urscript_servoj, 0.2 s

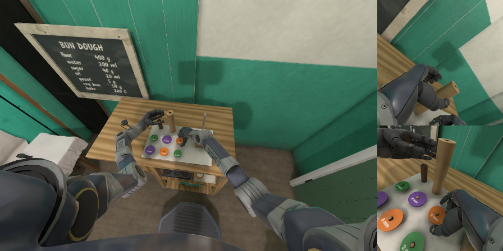R joints -13 29 -29 51 30 -34 15, 520 120 43, -14 40 -91, 94 33 0, 44, tips 15 6 125, 16 87 125, 6 44 75, -10 40 66, -22 39 60. L joints 17 28 30 37 83 -76 -28, 586 238 167, 27 -96 0, -96 -27 1, 56, tips 15 -11 124, 21 -82 126, 4 -83 125, -12 -83 122, -27 -85 109. Torso joints 709. Base. Head 8 54. Camera 106 12 781, 58 8 -81, 14 -99 0
servoj([-0.2245, 0.4975, -0.5113, 0.8830, 0.5209, -0.6007, 0.2636]) # right
rq_move(138) # right
set_thumb([0.015, 0.006, 0.125]) # right
set_index([0.016, 0.087, 0.125]) # right
set_middle([0.006, 0.044, 0.075]) # right
set_ring([-0.010, 0.040, 0.066]) # right
set_little([-0.022, 0.039, 0.060]) # right
servoj([0.2951, 0.4813, 0.5217, 0.6481, 1.4415, -1.3257, -0.4950]) # left
rq_move(106) # left
set_thumb([0.015, -0.011, 0.124]) # left
set_index([0.021, -0.082, 0.126]) # left
set_middle([0.004, -0.083, 0.125]) # left
set_ring([-0.012, -0.083, 0.122]) # left
set_little([-0.027, -0.085, 0.109]) # left
set_torso([0.709])
set_base([0.000, 0.000, 0.0000])
set_head([0.1412, 0.9423])

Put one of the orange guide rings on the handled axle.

servoj([-0.2365, 0.5042, -0.5119, 0.8357, 0.5420, -0.5607, 0.2442]) # right
rq_move(156) # right
set_thumb([0.015, 0.012, 0.125]) # right
set_index([0.016, 0.082, 0.125]) # right
set_ring([-0.010, 0.040, 0.065]) # right
set_little([-0.021, 0.039, 0.059]) # right
servoj([0.2949, 0.4807, 0.5218, 0.6490, 1.4418, -1.3261, -0.4949]) # left
set_base([0.000, 0.000, 0.0001])
